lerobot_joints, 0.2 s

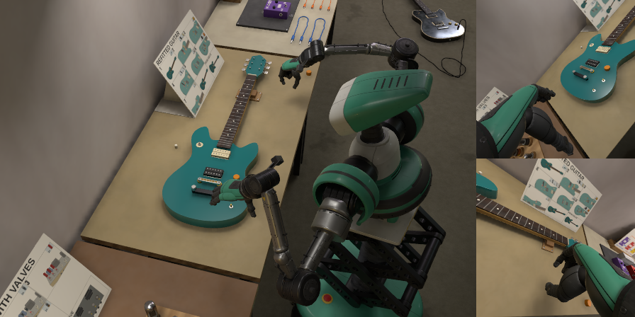R joints 145 74 -120 115 78 -66 44, 552 -301 138, 0 -1 -100, 100 -1 0, 22, tips 15 21 124, 15 72 125, 7 44 74, -10 40 66, -21 39 59. L joints 0 70 73 128 92 -113 20, 337 416 258, 0 0 -100, -100 0 0, 96, tips 15 12 123, 21 -106 124, 4 -106 125, -13 -107 122, -28 -104 102. Torso joints 144. Base. Camera -168 1114 1400, 39 -55 -74, -83 -55 -3
{"right_j1.pos": 145.1, "right_j2.pos": 73.9, "right_j3.pos": -120.2, "right_j4.pos": 115.0, "right_j5.pos": 78.0, "right_j6.pos": -65.7, "right_j7.pos": 43.6, "right_grip.pos": 23, "right_thumb_x.pos": 14.9, "right_thumb_y.pos": 21.0, "right_thumb_z.pos": 124.1, "right_index_x.pos": 15.4, "right_index_y.pos": 72.3, "right_index_z.pos": 125.5, "right_middle_x.pos": 6.6, "right_middle_y.pos": 43.8, "right_middle_z.pos": 73.8, "right_ring_x.pos": -9.7, "right_ring_y.pos": 40.0, "right_ring_z.pos": 65.8, "right_little_x.pos": -21.4, "right_little_y.pos": 38.7, "right_little_z.pos": 59.2, "left_j1.pos": 0.1, "left_j2.pos": 69.6, "left_j3.pos": 72.8, "left_j4.pos": 127.7, "left_j5.pos": 91.6, "left_j6.pos": -112.5, "left_j7.pos": 19.7, "left_grip.pos": 100, "left_thumb_x.pos": 15.0, "left_thumb_y.pos": 12.0, "left_thumb_z.pos": 123.1, "left_index_x.pos": 21.1, "left_index_y.pos": -105.7, "left_index_z.pos": 124.2, "left_middle_x.pos": 4.0, "left_middle_y.pos": -106.2, "left_middle_z.pos": 125.3, "left_ring_x.pos": -12.5, "left_ring_y.pos": -106.9, "left_ring_z.pos": 121.5, "left_little_x.pos": -28.2, "left_little_y.pos": -104.4, "left_little_z.pos": 102.2, "t1.pos": 144.4, "forward.pos": 0.0, "left.pos": 0.0, "turn_left.pos": 0.0}

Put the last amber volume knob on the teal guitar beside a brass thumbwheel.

{"right_j1.pos": 144.0, "right_j2.pos": 78.6, "right_j3.pos": -119.0, "right_j4.pos": 109.3, "right_j5.pos": 76.7, "right_j6.pos": -67.3, "right_j7.pos": 39.5, "right_grip.pos": 23, "right_thumb_x.pos": 14.9, "right_thumb_y.pos": 21.1, "right_thumb_z.pos": 124.1, "right_index_x.pos": 15.4, "right_index_y.pos": 72.4, "right_index_z.pos": 125.5, "right_middle_x.pos": 6.6, "right_middle_y.pos": 43.1, "right_middle_z.pos": 73.8, "right_ring_x.pos": -9.7, "right_ring_y.pos": 40.0, "right_ring_z.pos": 65.9, "right_little_x.pos": -20.9, "right_little_y.pos": 38.8, "right_little_z.pos": 58.4, "left_j1.pos": 0.0, "left_j2.pos": 69.6, "left_j3.pos": 72.8, "left_j4.pos": 127.7, "left_j5.pos": 91.6, "left_j6.pos": -112.5, "left_j7.pos": 19.7, "left_grip.pos": 100, "left_thumb_x.pos": 15.0, "left_thumb_y.pos": 12.0, "left_thumb_z.pos": 123.1, "left_index_x.pos": 21.1, "left_index_y.pos": -105.7, "left_index_z.pos": 124.2, "left_middle_x.pos": 4.0, "left_middle_y.pos": -106.2, "left_middle_z.pos": 125.3, "left_ring_x.pos": -12.5, "left_ring_y.pos": -106.9, "left_ring_z.pos": 121.5, "left_little_x.pos": -28.1, "left_little_y.pos": -104.4, "left_little_z.pos": 102.2, "t1.pos": 144.4, "forward.pos": 0.0, "left.pos": 0.0, "turn_left.pos": 0.0}
